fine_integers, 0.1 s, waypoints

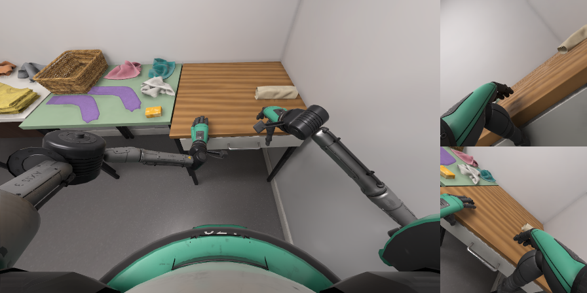R 468 -163 935, 17 3 -98, 97 14 18, 96, tips 15 -10 124, 21 104 125, 4 104 125, -13 105 121, -28 103 103. L 583 72 794, 69 0 -73, -73 -1 -69, 96, tips 15 10 124, 21 -104 124, 4 -104 125, -12 -105 121, -28 -102 104. Base. Head 0 52. Camera 102 1 1350, 57 0 -82, 0 -100 0
46785,-16310,93502,19756,22829,2032,9600,1455,-1018,12362,2104,10365,12494,395,10421,12549,-1254,10459,12127,-2817,10309,10296,58285,7189,79448,-17860,17703,-7096,9600,1505,1036,12358,2086,-10376,12440,420,-10403,12544,-1235,-10493,12146,-2768,-10196,10358,0,0,0,-6,8995

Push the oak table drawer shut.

46874,-16349,93384,19806,22870,1979,9600,1463,-984,12367,2099,10400,12482,402,10390,12542,-1248,10478,12122,-2804,10334,10323,59004,7026,79718,-17884,17488,-7212,8520,2192,-722,12760,2079,-10362,12442,428,-10398,12525,-1224,-10401,12159,-2788,-10357,10327,54,-9,-1,-7,8993
